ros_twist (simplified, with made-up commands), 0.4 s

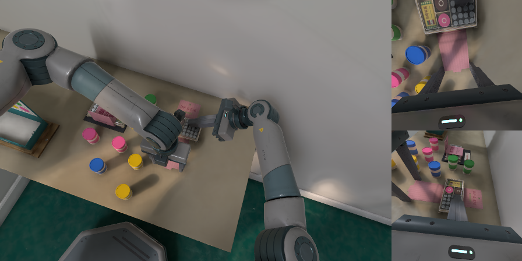R 680 8 835, -21 73 -65, 96 29 0, 0. L 520 -4 814, 0 0 -100, 28 -96 0, 79. Base. Camera 356 -167 1566, 38 18 -91, 54 -84 6

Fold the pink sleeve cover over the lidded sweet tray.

right_twist: {linear: {x: 0.000, y: 0.000, z: 0.000}, angular: {x: 0.00, y: 0.00, z: 0.00}}
right_gripper: {position: 0.000}
left_twist: {linear: {x: 0.004, y: 0.000, z: 0.038}, angular: {x: 0.00, y: 0.00, z: 0.00}}
left_gripper: {position: 0.076}
cmd_vel: {linear: {x: 0.000, y: 0.000}, angular: {z: 0.000}}
